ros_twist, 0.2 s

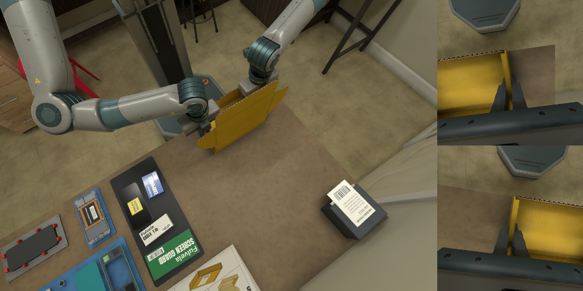R 530 -102 27, 0 0 -100, 0 100 0, 9. L 531 124 28, 0 0 -100, 0 100 0, 9. Base. Camera 834 -190 718, -33 15 -93, 54 84 -6

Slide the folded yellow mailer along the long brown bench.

right_twist: {linear: {x: -0.008, y: 0.006, z: 0.006}, angular: {x: 0.00, y: 0.00, z: 0.00}}
right_gripper: {position: 0.000}
left_twist: {linear: {x: -0.008, y: 0.006, z: 0.004}, angular: {x: 0.00, y: 0.00, z: 0.00}}
left_gripper: {position: 0.000}
cmd_vel: {linear: {x: 0.062, y: -0.026}, angular: {z: 0.00}}
